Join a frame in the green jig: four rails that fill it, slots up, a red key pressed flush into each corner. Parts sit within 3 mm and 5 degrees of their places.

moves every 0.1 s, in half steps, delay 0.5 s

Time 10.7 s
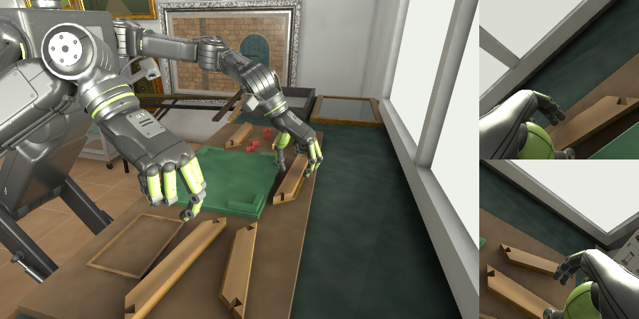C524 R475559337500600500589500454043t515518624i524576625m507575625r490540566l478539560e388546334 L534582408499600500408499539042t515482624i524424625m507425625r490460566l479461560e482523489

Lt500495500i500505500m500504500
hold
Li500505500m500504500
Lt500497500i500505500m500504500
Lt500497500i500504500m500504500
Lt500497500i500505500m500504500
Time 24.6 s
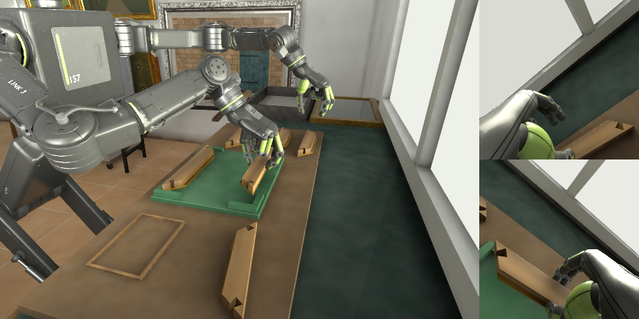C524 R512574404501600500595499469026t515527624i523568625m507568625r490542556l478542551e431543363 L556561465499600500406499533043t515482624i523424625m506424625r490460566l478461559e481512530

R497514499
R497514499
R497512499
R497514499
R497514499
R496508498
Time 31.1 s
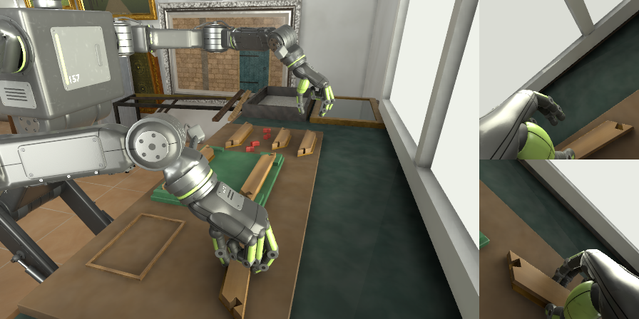C524 R500584336499600499599500484028t515525624i523568625m507568625r490541565l478539558e400539335 L556561465499600500406499533043t515482624i523425625m506424625r490460566l478461559e481512530

R492450517500524500500
R490468528500532500500r500501497l500501498
R488482537500538500500
R486488540500538500500
R484492541500538500500t503525492r499501499l500501499
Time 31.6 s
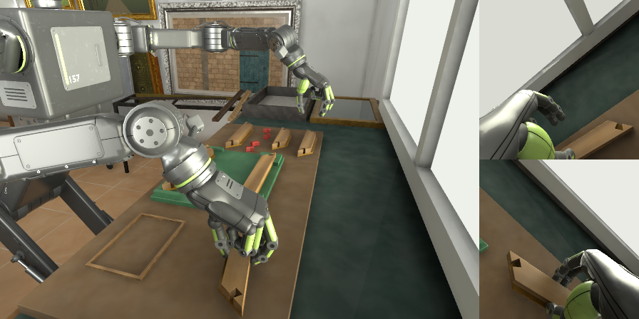C524 R500577336500600500598500480026t515526624i524567625m506567625r490540560l479540554e400536334 L555561464499600500406499533043t515482624i523424625m506424625r490460566l478461559e481512530

R486496540501538502500
R486498540501538502500e531516522
R487496542498538501500r500502499
R485498543498538501500
R485496543500538500500e535488518
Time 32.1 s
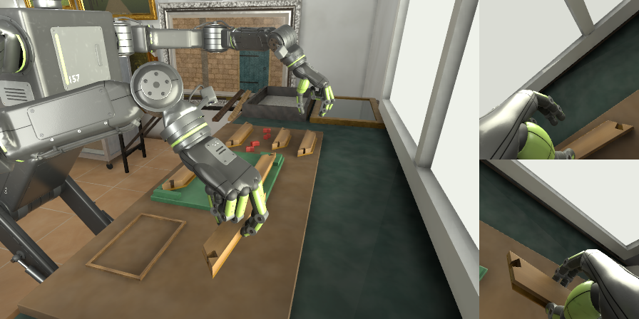C524 R497570344500600500587499451026t515526624i524567625m506567625r490541557l479541552e403537336 L556561465499600500406499533043t515482624i523424625m506424625r490460566l478461559e481512530

R486498540501538502500e537472512
R485498539501538502500e539470515
R486498540500538500500e539476520
R486496540500538500500e540472521
R486498540499538503500e542470525
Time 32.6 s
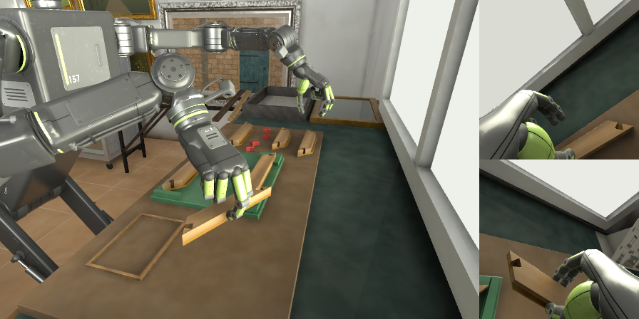C524 R493570355500600499564499423026t515526624i524567625m506567625r490543556l478542551e411538341 L556561465499600500406499533043t515482624i523424625m506424625r490460566l478461559e481512530

R486496540500538500500e540466524
R486498540500538500500e542446525
R486498540500538500500e540434524
R486498540500538500500e537436528
R485500539500538500500e537448535
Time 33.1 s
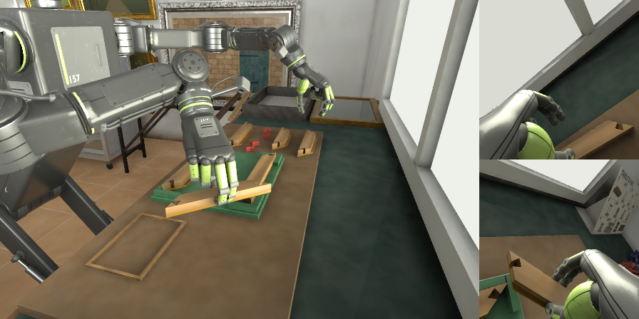C524 R490570366500600500533500406026t515526624i524567625m506567625r490543556l478542551e421531346 L556561465499600500406499533043t515482624i523425625m506424625r490460566l478461559e481512530

R485504539501538502500e534460537
R486506538501538502500e530472538 Le501502497
R488508529500532500500e524486532 Le501502497
R492510517500524500500e517494522
R495510508500514500500 Le501496497
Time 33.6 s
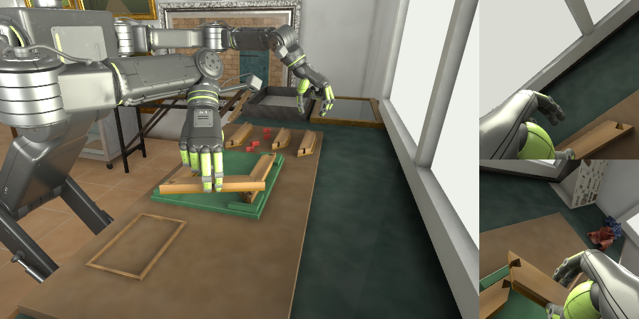C524 R486570377500600499498499400026t515526624i524567625m506567625r490543556l478542551e431516353 L556561465499600500406499533043t515482624i523425625m506424625r490460566l478461559e481512530

R497504502
hold
hold
hold
hold
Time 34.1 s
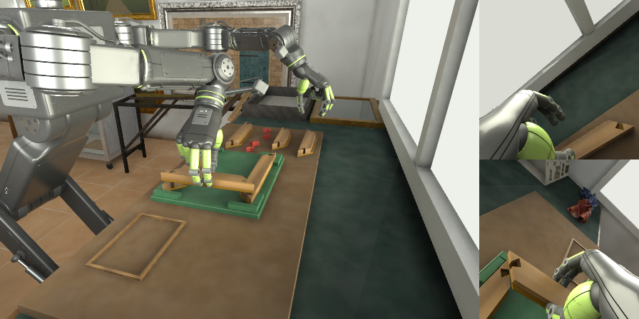C524 R484573385499600499470499405026t515526624i524567625m506567625r490543556l478542551e437512360 L556561465499600500406499533043t515482624i523424625m506424625r490460566l478461559e481512530

hold
R496498498
R496498498502502499500
hold
R497498499500500500500
hold
R497498499
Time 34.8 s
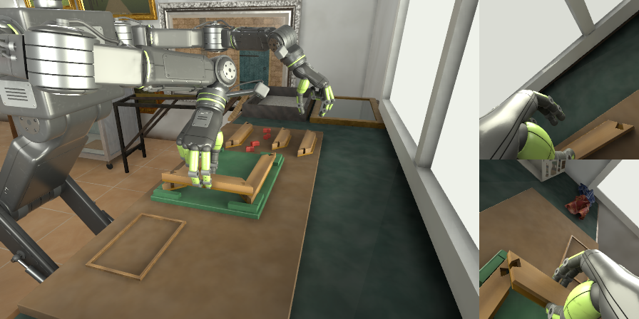C524 R484574385499600499469499405026t515526624i524567625m506567625r490543556l478542551e437512360 L556561465499600500406499533043t515482624i523424625m506424625r490460566l478461559e481511530

R493504497
R492510495499502498500
R493514497e501498502
R498514501e503490505
R501512504e505492508
R499514506e505496508
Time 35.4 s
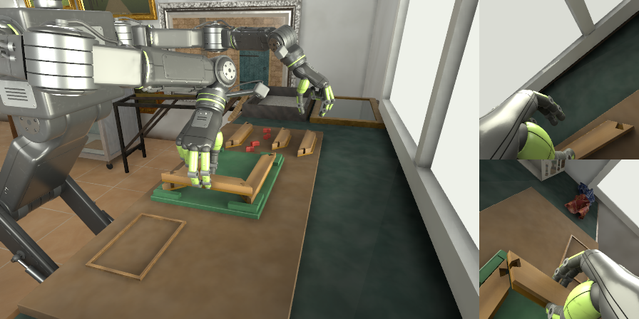C524 R483574385499600499468499405026t515526624i524567625m506567625r490543556l478542551e436512359 L556561465499600500406499533043t515482624i523424625m506424625r490460566l478461559e481511530

R499512503e504496507
R497514499e506498506
R497510499e501500502
Re501500502
hold
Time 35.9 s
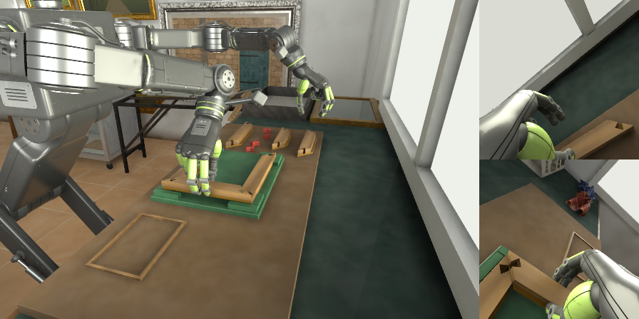C524 R483579385500600499468499405026t515526624i524567625m506567625r490543556l478542551e437511361 L556561465499600500406499533043t515482624i523425625m506424625r490460566l478461559e481511530

hold
Rt503519494i498490497m500491497 L497512499
R497498499t501507499i499496499m500497499e503488505 L496530501e502508499
R497496499t500499500i500501500m500501500e503482505 L494550502e500524500
R497494499t500497500i501503500m500503500e501482504 L494558502
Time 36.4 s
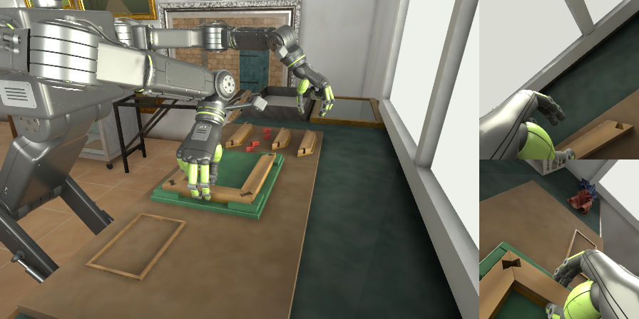C524 R483581385500600499468499405026t515526624i524567625m506567625r490543556l478542551e438510361 L556561465499600500406499533043t515482624i523424625m506424625r490460566l478461559e481511530

R497482499t500496500i501505500m500505500e501472504 L494554502
R497468495500498500500t500493500i500508500m500508500r500498503l501498502 L496538501
R497448478500488500500t500495500i499506500m500505500r500496505l501498503 L496514498
R497446454500478500500i499503500r500499505l500498506
R497450430502472499500r500500503 L496496498
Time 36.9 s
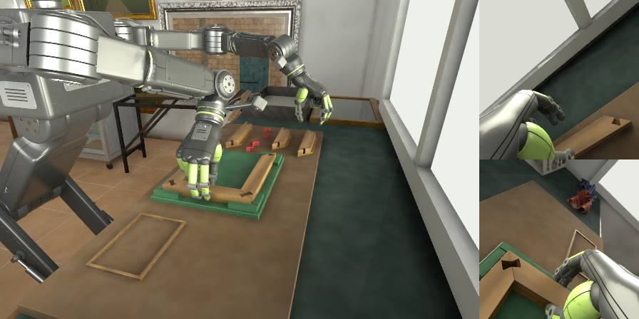C524 R483580385500600499468499405031t515523624i524569625m506569625r490543556l478542551e438507362 L555571465499600500406499533043t515482624i523424625m506424625r490460566l478461559e481516531

R495466412500468500500t501500500r500500502
R496476407500468500500r500500502l501500502
R496478407500468500500r500500502
R497480404500468500500r500500502l501500502
R495480405499468498500r500500502l500500501
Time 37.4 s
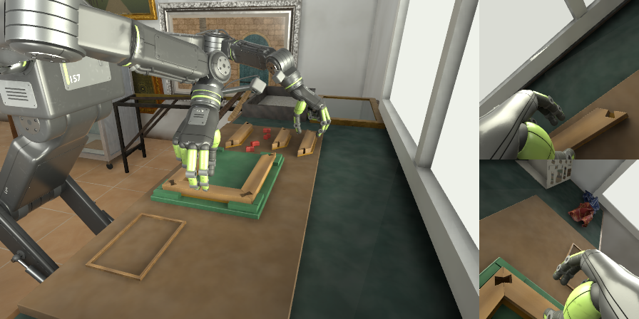C524 R483569376500600499481499402043t514517624i524576625m506576625r490541561l478539557e432498355 L555576465499600500406499533043t515482624i523424625m506424625r490460566l478461559e481518530

R496480410499470498500r500500502
R496482417500472500500
R498486435500478500500
R498490456499484498500e472494487
R499492479e488492496
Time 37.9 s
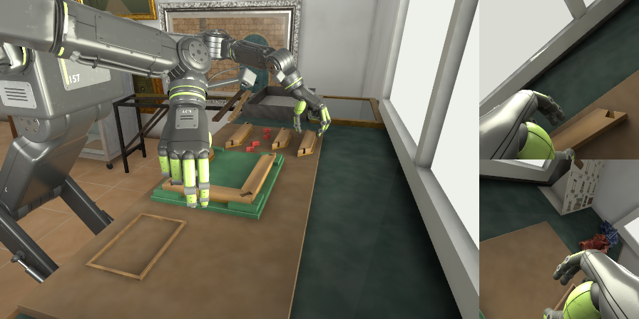C524 R483563351500600499512499401043t515517624i524576625m506576625r490541565l479539559e415494340 L555576465499600500406499533043t515482624i523424625m506424625r490460566l478461559e481518530

hold
R498498501
hold
hold
L498498501
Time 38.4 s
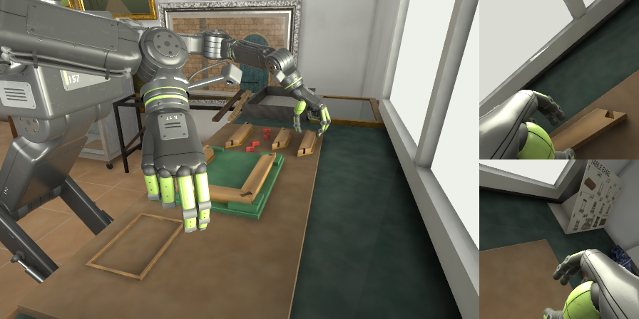C524 R483561335500600499529499404043t515517624i524576625m506576625r490541566l479539560e404493334 L554576465499600501406499533043t515482624i523424625m506424625r490460566l478461559e481518530

R499498503
hold
hold
R497498502
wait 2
L498508501
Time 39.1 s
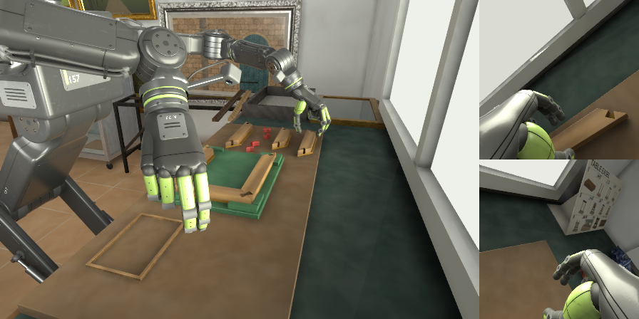C524 R483561335500600499529499404043t515517624i524576625m506576625r490541566l479539560e404493334 L555576465499600500406499533043t515482624i523424625m506424625r490460566l478461559e481518530

L500518500
L500526500
L497526499
L497520502
L497514502
hold
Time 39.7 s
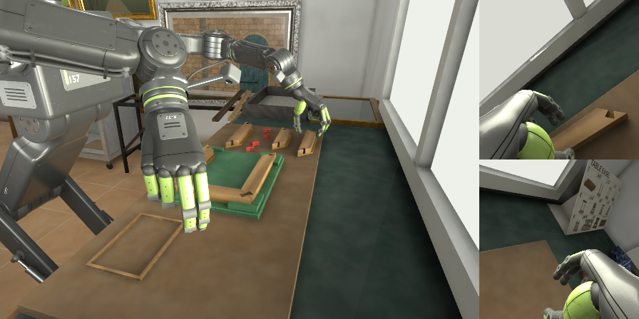C524 R483561335500600499529499404043t515517624i524576625m506576625r490541566l479539560e404493334 L555578465499600501406499533043t515482624i523424625m506424625r490460566l478461559e481519530

hold
hold
hold
hold
L499496498
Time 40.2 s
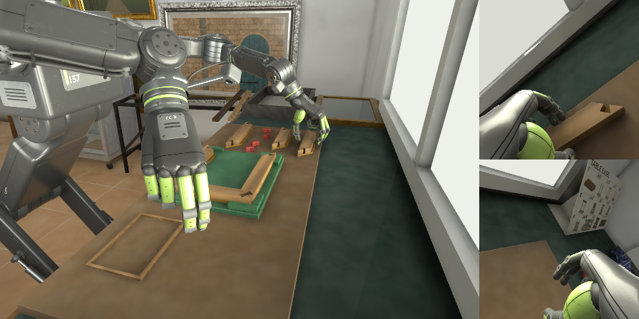C524 R483561335500600499529499404043t515517624i524576625m506576625r490541566l479539560e404493334 L555584465499600501406499533043t515482624i523424625m506424625r490460566l478461559e481522529

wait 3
Lt500495500i500504500m500505500
hold
Li500504500m500505500
Lt500496500i500504500m500505500
Li500504500m500505500
Lt500501500i500504500m500499500
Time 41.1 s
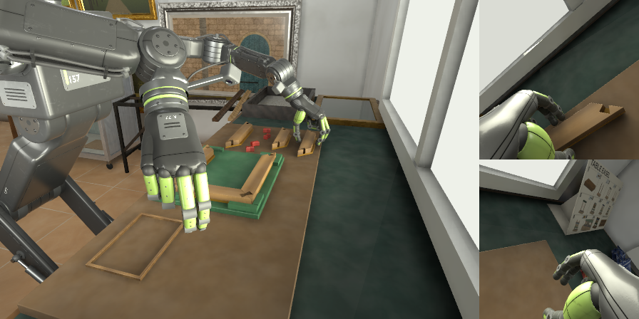C524 R483561335500600499529499404043t515517624i524576625m506576625r490541566l479539560e404493334 L555583465499600501406499533042t515482624i523425625m506425625r490460566l478461559e481522529

Li500504500m500499500
Li500505500
Lt501490498i500503499m500505498r500500499
Lt502479495i499506498m500510497r500500497l501500498
Lt503472492i499510496m499513495
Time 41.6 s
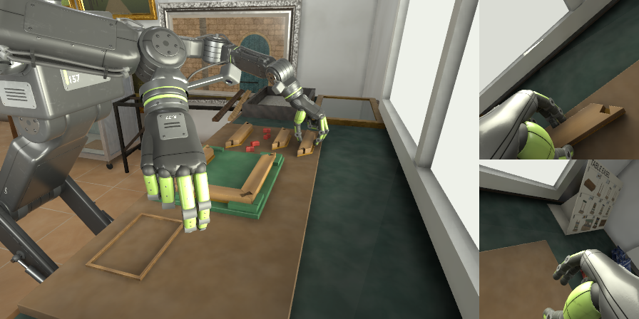C524 R483561335500600499529499404043t515517624i524576625m506576625r490541566l479539560e404493334 L555583465499600501406499533031t515477624i523432625m506431626r490460566l478461559e481522529

Lt502475493i498512496m499511496r500500497l501500497
L498488501i498513496m499512496r500500497
L498470501r500500497l501500498
L494452499500504500500m500511496r500500497l500500498
L486440497500514500500
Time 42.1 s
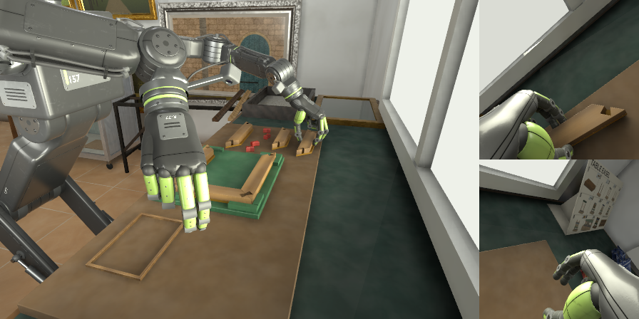C524 R483561335500600499529499404043t515517624i524576625m506576625r490541566l479539560e404493334 L555583465499600501406499533027t515475624i524433625m507433625r490460564l479461558e481522529

L476446492500524500500r500499497l500500498
L464464485500532500500
L456482481500536500500e495494515
L452488478500538500500r499499499l500499499e494496516
L450492478498538501500e496498512
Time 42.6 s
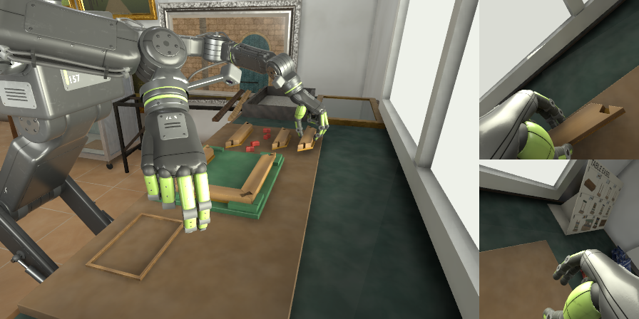C524 R483561335500600499529499404043t515517624i524576625m506576625r490541566l479539560e404493334 L554577464499600501407499536026t515475624i523434625m506433625r490460560l479461554e481518531

L450496478498536501500
L450498478500536500500r500499499l500499499
L450500478500538500500
L450498478500538500500
L450498478500536500500
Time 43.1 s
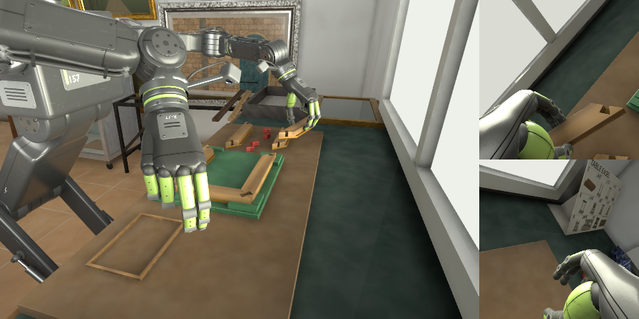C524 R483561335500600499529499404043t515517624i524576625m506576625r490541566l479539560e404493334 L544570459499600501423499563026t515475624i523434625m506433625r490459557l479460552e479516536

L450498478498536501500
L452498478498538501500
L452498478500538500500
L450498478500536500500
L450498478500536500500
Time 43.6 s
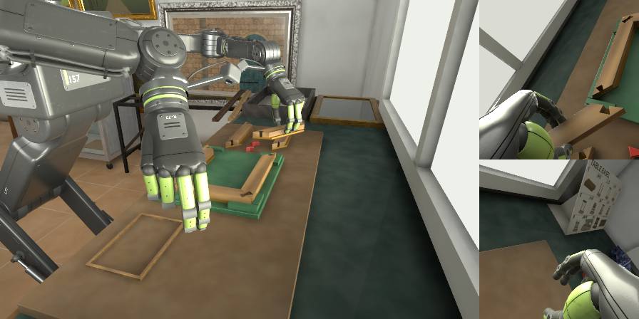C524 R483561335500600499529499404043t515517624i524576625m506576625r490541566l479539560e404493334 L531570453500600501449499586026t515475624i523434625m506433625r490458556l478459551e478518538

L450498478500538500500e506500484
L451498477500538500500
L452498478500536500500
L451504480499536503500
L454506480499536503500
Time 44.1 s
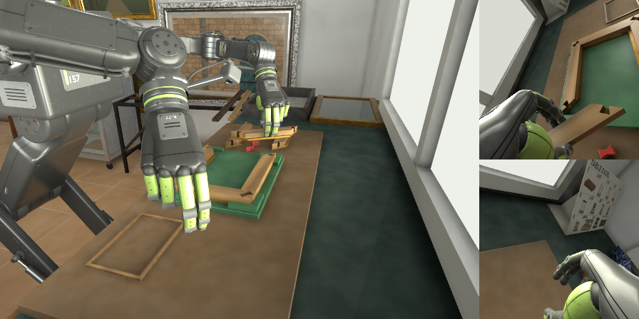C524 R483561335500600499529499404043t515517624i524576625m506576625r490541566l479539560e404493334 L518570447500600500481500598026t515475624i523434625m506433625r490458556l478459551e479520536

L463510484500530500500
L476514489500522500500
L488510496500514500500
L494504499
hold
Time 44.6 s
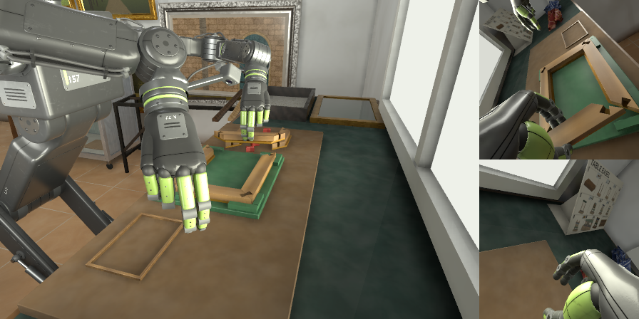C524 R483561335500600499529499404043t515517624i524576625m506576625r490541566l479539560e404493334 L505571440499600500517500599026t515475624i523434625m506433625r490458556l478459551e480522531

hold
hold
hold
L499498503
hold
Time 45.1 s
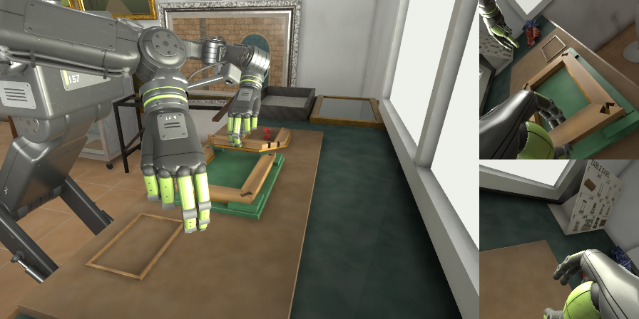C524 R483561335500600499529499404043t515517624i524576625m506576625r490541566l479539560e404493334 L501573438499600500531500595026t515475624i523434625m506433625r490458556l478459551e481524528

L499498503
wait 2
L498504501
L498510501501498497500
L497514499
L497514499
L498514497
L498512497
L497514499
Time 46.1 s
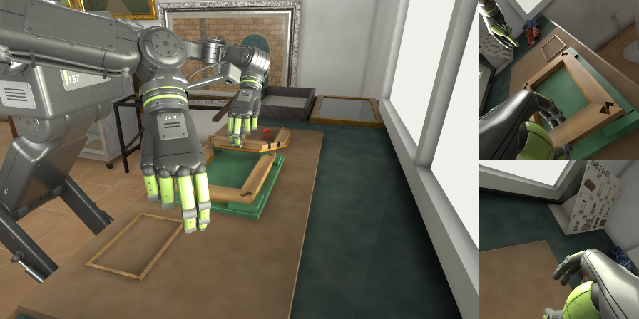C524 R483561335500600499529499404043t515517624i524576625m506576625r490541566l479539560e404493334 L501574438499600500531500595026t515475624i523434625m506433625r490458556l478459551e481525528

L498514501
L499510503
hold
hold
Lt501487497i500506499m500506498
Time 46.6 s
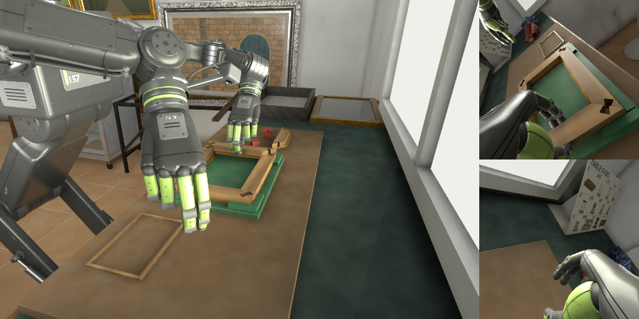C524 R483561335500600499529499404043t515517624i524576625m506576625r490541566l479539560e404493334 L501579437500600501530499595026t515475624i523434625m506433625r490458556l478459551e480527528

L498498501t500501500i500501500m500501500
L498496501t500502500i500498500m500498500
L499494503t500504500i500496500m500496500
L499480503t500506500i500492500m500492500r500501502l500501502
L500464507i500493500m500493500l500501504e504478502
L510454529500498500500t500503500i500496500m500496500r500501506l500501503
L521454558r500501504l501501505
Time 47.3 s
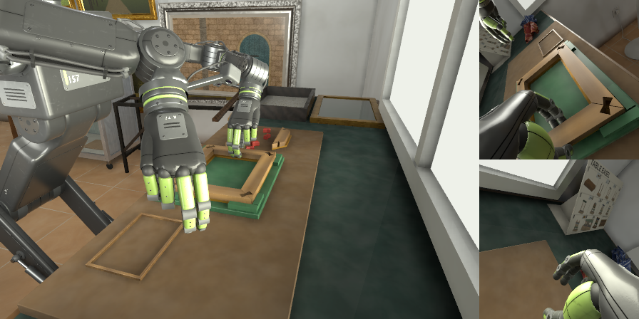C524 R483561335500600499529499404043t515517624i524576625m506576625r490541566l479539560e404493334 L501580437500600501530499595030t515477624i523432625m507432625r490458556l478459551e480527527

L531470580500498500500
L537486593500498500500r500500502l501500504
L539496596499496503500r500500502
L539498596t500499500r500500502l500500501e481492544
L541498595500498500500r500500502
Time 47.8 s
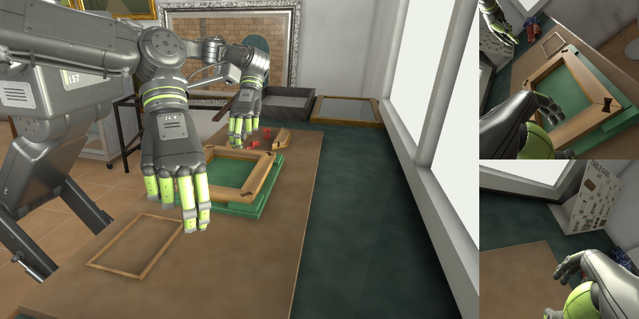C524 R482561335500600499529499404043t515517624i524576625m506576625r490541566l479539560e404493334 L503572443500600501529499596043t515483624i523425625m507424625r490460562l478460556e480523532

L540498594502496499500r500500502
L538500595
L538502595500498500500
L536514589500498500500
L531528577500496500500e494504509
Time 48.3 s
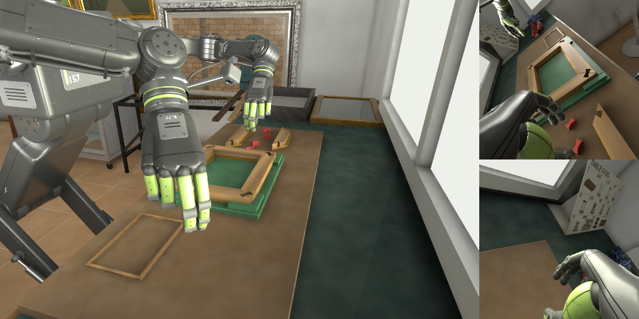C524 R483561335500600499529499404043t515517624i524576625m506576625r490541566l479539560e404493334 L514570469500600500527500596043t515482624i523425625m507424625r490460565l478461559e474521546

L521536551e498508501
L509534525e502510496
L502522506
hold
hold
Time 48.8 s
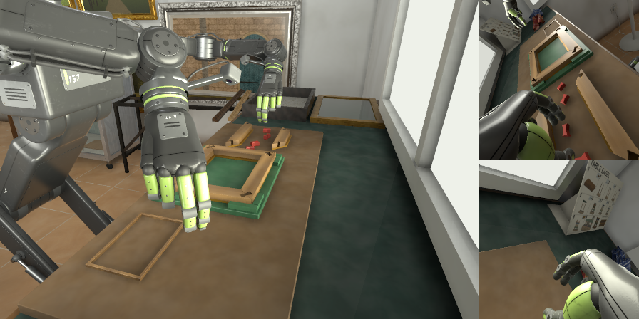C524 R483561335500600499529499404043t515517624i524576625m506576625r490541566l479539560e404493334 L524574493499600500524500597042t515482624i523425625m507424625r490460566l478461559e469522553

hold
hold
hold
hold
hold
